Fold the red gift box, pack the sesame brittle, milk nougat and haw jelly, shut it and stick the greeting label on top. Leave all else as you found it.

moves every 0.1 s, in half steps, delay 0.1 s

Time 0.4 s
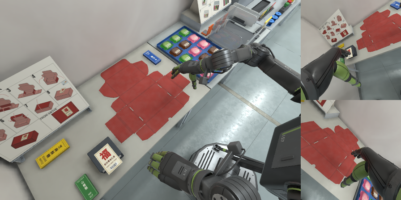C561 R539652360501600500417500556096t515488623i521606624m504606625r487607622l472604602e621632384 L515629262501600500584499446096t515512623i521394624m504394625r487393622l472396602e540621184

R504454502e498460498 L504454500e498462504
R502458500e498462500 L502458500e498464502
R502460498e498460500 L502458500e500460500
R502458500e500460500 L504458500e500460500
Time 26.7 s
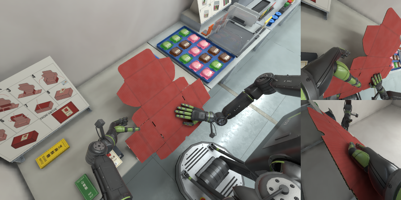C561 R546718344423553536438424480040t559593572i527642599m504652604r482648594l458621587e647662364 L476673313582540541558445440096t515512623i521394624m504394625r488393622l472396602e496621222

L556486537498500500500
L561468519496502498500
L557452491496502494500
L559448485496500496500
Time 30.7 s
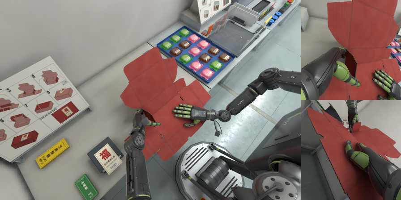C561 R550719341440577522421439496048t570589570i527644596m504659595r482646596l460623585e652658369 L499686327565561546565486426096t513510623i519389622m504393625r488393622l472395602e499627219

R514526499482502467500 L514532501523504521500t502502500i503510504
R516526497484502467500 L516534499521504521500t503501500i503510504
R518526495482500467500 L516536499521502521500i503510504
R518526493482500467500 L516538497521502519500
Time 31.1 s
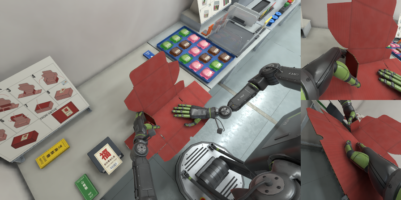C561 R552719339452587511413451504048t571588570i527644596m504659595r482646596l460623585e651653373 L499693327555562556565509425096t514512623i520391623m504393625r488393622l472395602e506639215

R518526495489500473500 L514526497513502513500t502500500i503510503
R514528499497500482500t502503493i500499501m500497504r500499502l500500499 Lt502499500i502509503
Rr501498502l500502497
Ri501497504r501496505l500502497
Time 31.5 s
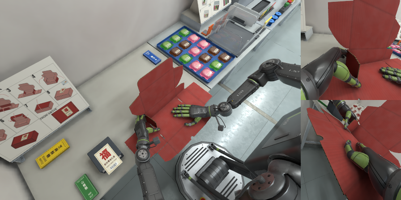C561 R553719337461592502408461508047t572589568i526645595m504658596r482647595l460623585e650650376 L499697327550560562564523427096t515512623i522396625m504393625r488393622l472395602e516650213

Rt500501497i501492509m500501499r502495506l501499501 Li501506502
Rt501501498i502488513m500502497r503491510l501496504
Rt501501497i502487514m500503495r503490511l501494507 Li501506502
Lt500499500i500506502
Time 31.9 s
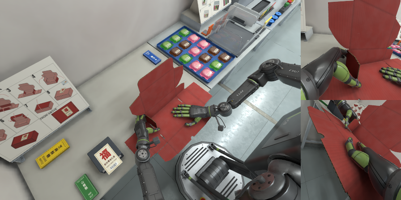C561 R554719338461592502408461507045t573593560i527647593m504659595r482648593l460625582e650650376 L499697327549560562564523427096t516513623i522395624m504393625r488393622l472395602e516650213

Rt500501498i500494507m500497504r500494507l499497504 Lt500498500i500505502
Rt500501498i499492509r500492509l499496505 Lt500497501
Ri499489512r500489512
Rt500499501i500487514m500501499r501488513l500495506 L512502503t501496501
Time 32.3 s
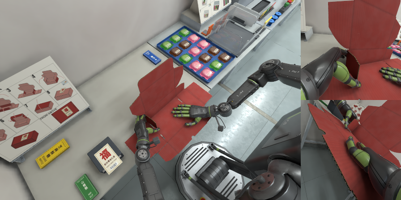C561 R554719338460592504409460507043t574594557i526646593m504657597r481648594l460624584e650650376 L499697327550560562564523427096t515512622i521395625m504393625r488393622l472395602e516650213

Rt500498502i502486514m501503495r502488513l501495506
Ri503486514m502505492r504487514l501495506 Li500504501
Ri504486514m501502497r505486514l502495505
Rm500499501r505488512l502500500 Li501504501
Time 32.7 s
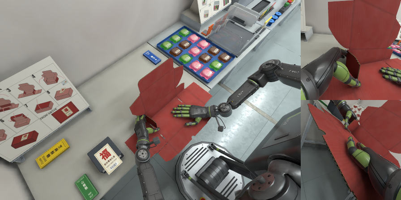C561 R553719338459591504409459507044t574593559i526645595m505658596r482646596l460622586e650650376 L499697327550560562564523427096t516510623i521395625m504393625r488393622l472395602e516650213

Ri503486513m499497503r504492509l501504494 Li501503501
Ri502487512m499498502r503493507l500504494
Rm499502497r502495505l499503495
R512526497i501486513m499505492r501499501l499499501 Lt500498500
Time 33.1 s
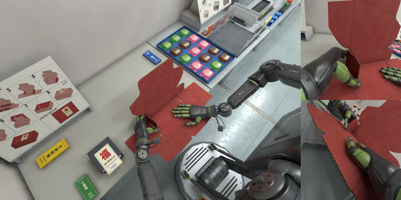C561 R553719338459591504409459508043t574592559i528645595m505656599r483646596l461625582e650651376 L499697327550560562564523427096t516510623i521395624m504393625r488393622l472395602e516651213

Ri500486513r500497503l499497504 Li502503501
Ri499487513m498505492r499495506
Ri499487513m499505492r499492508l500497504
Ri500488513m500501499r499489511l500496506
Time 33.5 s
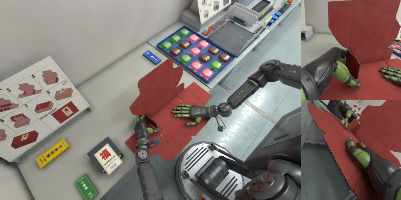C561 R554719338460592503409460508046t574592559i527646593m504659595r482648593l460625583e650651376 L499698327550560562564523427096t516510623i521395624m504393625r488393622l472395602e516651213

Rm501496506r501486514 Li501502501
Ri502490512m501493510r501489512l502494508
Ri503489512m501494508r502491510l502495506
Ri504488513m500495506r503493509l502499501
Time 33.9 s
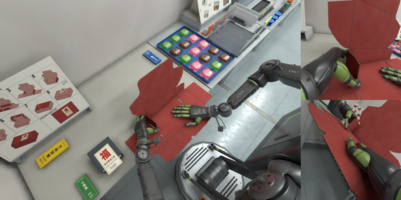C561 R554719337460591504409460507044t574592559i526646594m504657597r481647595l459623585e650650376 L500698327550560562564523427096t516510623i521394624m504393625r488393622l472395602e516651213

Ri504487513m501494507l501503496
Ri504487513m500492508r503493508l501504494
Rm500491510r503490511l500503494
Ri502487513m499488512r503488513l500499501
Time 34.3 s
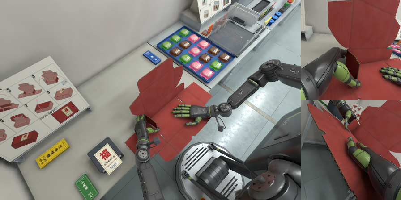C561 R553719338459591504409459508043t574592559i527645595m505656599r483647595l461625582e650651376 L500698327550560562564522427096t516510623i521394624m504393625r488393622l472395602e516651213

Ri502487513m499487514r502488512l499497504
Ri501487513m498487513r501490510l499497505
Ri500487513m498487513r500493507 L518498501502496504500
Ri500488511m498486513 L528494499506486508500t499498501
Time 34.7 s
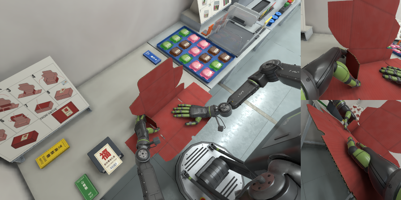C561 R553718338459591504409459507042t574592559i527644597m505654601r483645597l460624584e650651376 L500698327550560562564522427096t516509623i521394624m504393625r488393622l472395602e516651213

Ri500489510 L528500499506486506500i502505502
Ri501490509r502494506 L520510501504494504500t500501501
Ri502490509m500487512 L514518503t500503500
Ri502490510m501488512r504495505 L512524505t498504499
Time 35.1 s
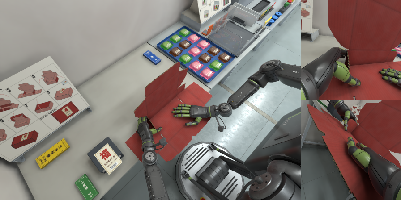C561 R553718337458591504409458507041t574592559i526643597m503653602r481645598l460623585e650651375 L502698326541559569570527434096t517508624i521393624m504393625r488393622l472395602e520653210

Ri503491509m502489511r505494506 L514526505t496505498
Ri504493508m502490511r505494506 Lt492505498
Ri504494508m502490511r505493507 L514518505498502502500t489505498
Rm501489512r504493508 Lt486505497
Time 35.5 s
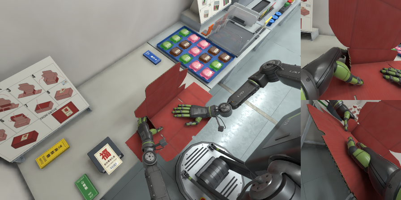C561 R554719338459591504409459508042t574592559i527644595m505655600r483646596l460623585e650651375 L502699326542559569570527434096t524509624i522394624m504393625r488393622l472395602e521655210

Ri502491510m500486514r503492509l501499501 Lt484506497
Ri501492509m499487513r501493508l500500499 Lt485506497i500505502
Ri501495505m498488512r500492509 Lt484505497
Ri500498502m498488512r500491510l500500499 Lt483505496i499504501
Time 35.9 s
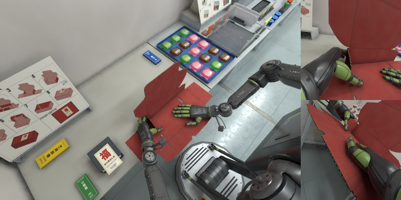C561 R554719338459591504409459508043t574592559i528645596m505655600r483646596l460623585e650651375 L502699326542559569571526434096t524510624i522394624m504393625r488393622l472395602e521654210

Ri500499501m498487513r500490510l500500501 Lt482505496
Ri500496504r500489512 Lt480505496
Ri501495505m499485515r501488512 L512516501
Ri501493507m500485515r502488512l500499501 L512518501t482507496
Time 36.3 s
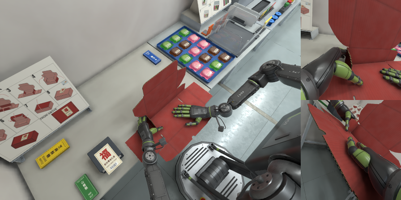C561 R554719337459591504409459507043t574592559i526646594m503655599r481646596l460624584e650651375 L502699326542559568571525434096t523509624i520395624m504393625r488393622l472395602e520654210

Ri502491510m501485515r503491510l500501498 Lt483508495i501503501
Ri503490510m502485514r504491509l500500499 Lt485508495
Ri504492509m503485514r505491509l500499500 Lt486509495i501503501
Rm503485514r505494506 Lt487510495
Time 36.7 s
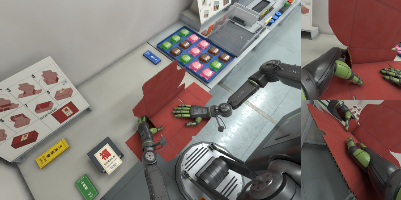C561 R554719338459591504409459507042t574592559i527644596m504654601r482646597l460624584e650651375 L502699326542559568571525434096t523509624i521395624m504393625r488393622l472395602e520654211

Ri503494508r504493506l500500501 Lt487510495
R510522496i501493508r503493507 Lt488511495i501503501
R506496496497498486500i500492509m500486513r502492508 Lt488511494
R507470488498498490500i499492508m499487513r500492508e481468521 Lt488512494
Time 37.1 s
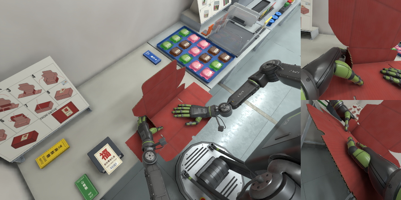C561 R554718338459591504409459508042t574592559i528644596m506654601r484645597l460623585e650651376 L502700327542560568571525434096t524510623i521395624m504393625r488393622l472395602e520654211

R514460467498500494500i498497503m498490510r499496505
R523460443500502498500i498503496m498499501r497503498 Li501503501
R534470422500504500500i499506494m499508492r498506494e495524482 L510514498i500504501
R540480408500506502500i500505495m500510490e494540468 Lt486506497i500505501
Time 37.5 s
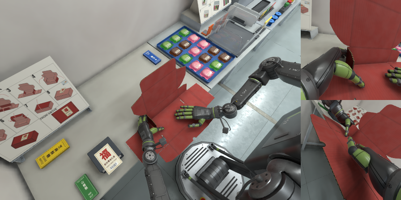C561 R556711331460592503409460508033t574592559i526639602m504642613r483640603l460623585e649649377 L502700327543560568571525434096t527515621i522396624m504393625r488393622l472395602e521654211

R541486404502506504500r500503496e496550456 Lt486506497i500505501
R543488404502504506500m501504496e499554446 L510514498t486504498i500505501
R543496404502504508500e503556440 Lt486503498i500504501
R544508408501504512500e509558434 Lt486502499i500505502
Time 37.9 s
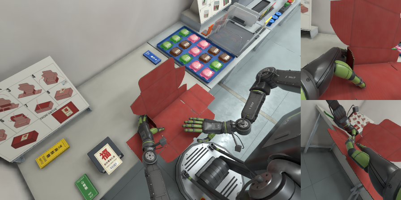C561 R565708310457590505410457512041t574592559i526644597m504653603r482644598l460623585e649659368 L502700327543560568571525434096t529517621i521400625m504393625r488393622l472395602e521654211

R546530416501500518500e521552433 L510514500
R542550424503498524500e523544433 L510514500t486502499i499507502
R525568441503498524500e509538434 Lt486501499
R504580460503500522500e493532438 Li500506501
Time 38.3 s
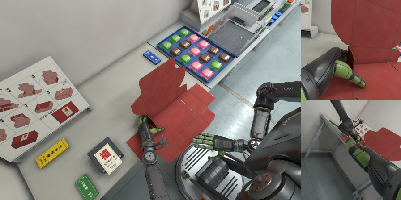C561 R573713291446584507417445511041t574592559i526644597m504654602r482645597l460623585e652670353 L502701326543560568571525434096t530516621i521401626m504393625r488393622l472395602e521654211

R487588477501502518500e481526439 L508514502t486501500
R472580493501502514500e487522439 L506514504t487499501i500503501
R451546518e487510469 Lt488498501i500502500
R438508539500500502500 L506516504t487497501i500501500
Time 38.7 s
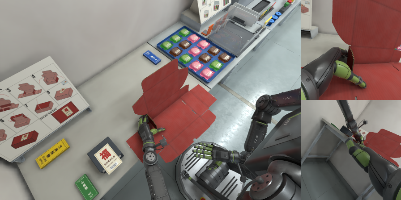C561 R571731284434575509426433511042t574592559i526644597m504654602r482645597l460623585e650676339 L503701326542560568571525434096t531518620i521404627m504393625r488393622l472395602e521655211

R444476541498498500500i500500499 Lt488496502i501501500
R459456530498496500500 Lt485496502
R477442519500494498500i500500499 Lt483495502
R489436512500494498500 Li500501500
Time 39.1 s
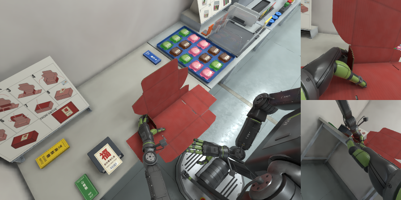C561 R559728291433574508427433510040t574593559i526643597m504653602r482645597l460623585e646675343 L503701326543560568570525433096t532517620i521402626m504393625r488393622l472395602e521655210

R489434518500492496500m500502497e498478544 L506514506t481495502
R485434527500492494500m500506492r501505495e491470554 Lt480496501
R478440539500490490500m500508489r501508492l500501498 Lt479499501i500502501
R474448549501490486500m500508489r500510488l499504494 Lt479502500i501504501
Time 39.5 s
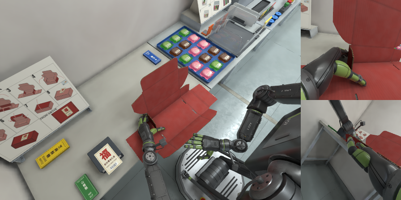C561 R557715295437577504423437507040t574592559i526643596m505652603r483639603l460621587e646670353 L503701326543560568570524433096t533513621i520401626m504393625r488393622l472395602e521655211

R469458557501494480500m500501499r497512485l499504494e475452561 Lt479504498
R471470559499498472500m500497505r494505493l497504493e463446558 L506516502t478503498
R475478555500498464500m500495507r496504494l495503495 Lt477502498
R484486545500500466500m500496505r499499502l494501498 Lt476501499i501505501l500502501
